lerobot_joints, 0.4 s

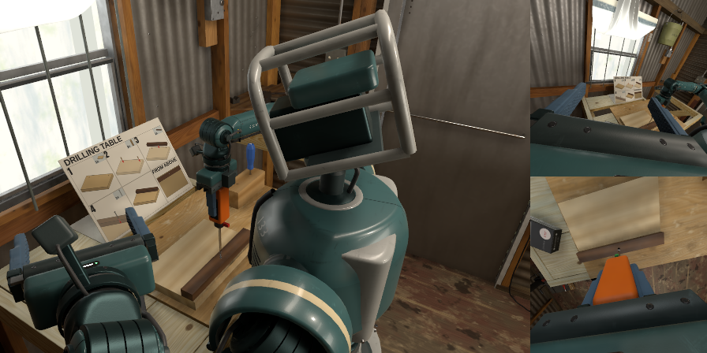R joints 103 65 -93 131 -80 93 79, 334 -235 1119, 0 0 -100, -22 -98 0, 42. L joints 42 47 42 142 -76 91 21, 292 251 1405, 73 -68 -7, -68 -73 -1, 110. Torso joints 497. Base. Camera -23 541 1702, 25 -83 -50, -95 -30 3
{"right_j1.pos": 103.3, "right_j2.pos": 64.9, "right_j3.pos": -92.7, "right_j4.pos": 131.1, "right_j5.pos": -79.6, "right_j6.pos": 93.1, "right_j7.pos": 78.8, "right_grip.pos": 38, "left_j1.pos": 41.8, "left_j2.pos": 47.5, "left_j3.pos": 41.7, "left_j4.pos": 141.9, "left_j5.pos": -76.3, "left_j6.pos": 90.9, "left_j7.pos": 20.8, "left_grip.pos": 100, "t1.pos": 497.1, "forward.pos": 0.0, "left.pos": 0.0, "turn_left.pos": 0.0}

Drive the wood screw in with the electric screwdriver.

{"right_j1.pos": 102.5, "right_j2.pos": 65.0, "right_j3.pos": -93.1, "right_j4.pos": 131.1, "right_j5.pos": -80.5, "right_j6.pos": 92.5, "right_j7.pos": 78.7, "right_grip.pos": 29, "left_j1.pos": 41.8, "left_j2.pos": 47.4, "left_j3.pos": 41.5, "left_j4.pos": 141.9, "left_j5.pos": -76.5, "left_j6.pos": 90.8, "left_j7.pos": 20.7, "left_grip.pos": 100, "t1.pos": 497.1, "forward.pos": 0.1, "left.pos": 0.0, "turn_left.pos": 0.0}
